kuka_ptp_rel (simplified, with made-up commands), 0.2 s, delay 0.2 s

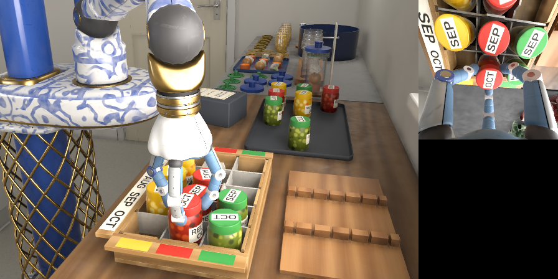R joints 40 66 -35 48 34 73 -42, 447 -503 93, 2 0 -100, 92 -40 1, 42, tips 0 -27 146, 26 16 146, -25 16 146. Torso joints 581. Base. Camera 612 -1012 427, -22 89 -39, 97 24 0

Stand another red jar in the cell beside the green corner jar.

PTP_REL {A1 -0.27, A2 0.02, A3 0.00, A4 0.67, A5 0.01, A6 -0.95, A7 -0.07}
GRIP(27.3)
